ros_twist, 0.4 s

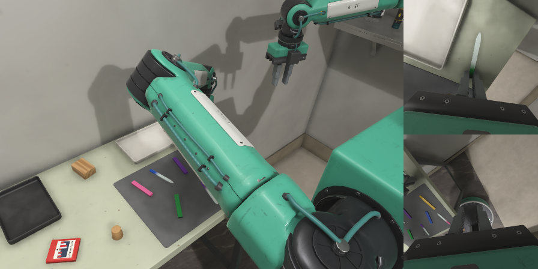R 535 -226 209, 0 0 -100, -28 -96 0, 27. L 675 -19 10, -1 1 -100, 33 -94 -1, 8. Camera 16 495 684, 60 -48 -64, -60 -80 5

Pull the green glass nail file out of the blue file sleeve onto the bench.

right_twist: {linear: {x: 0.000, y: 0.000, z: 0.000}, angular: {x: 0.00, y: 0.00, z: 0.00}}
right_gripper: {position: 0.027}
left_twist: {linear: {x: 0.002, y: 0.000, z: 0.000}, angular: {x: 0.00, y: 0.00, z: 0.00}}
left_gripper: {position: 0.027}
